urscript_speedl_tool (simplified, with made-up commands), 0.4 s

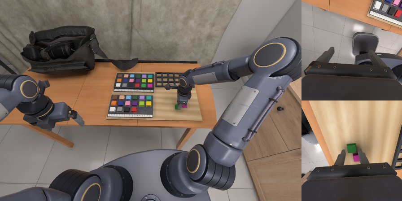R 173 665 415, 0 100 0, 9 1 100, 40. L -327 464 193, 0 100 0, 99 0 17, 110. Base. Camera 717, 0 83 55, 100 0 0

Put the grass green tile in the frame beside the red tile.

right: speedl(in_tool([0.002, -0.001, 0.003, 0.00, 0.00, 0.00]), a=5)
right: rq_move(163)
left: speedl(in_tool([0.000, 0.000, 0.000, 0.00, 0.00, 0.00]), a=5)
left: rq_move(0)
set_base([0.000, 0.000, 0.000])
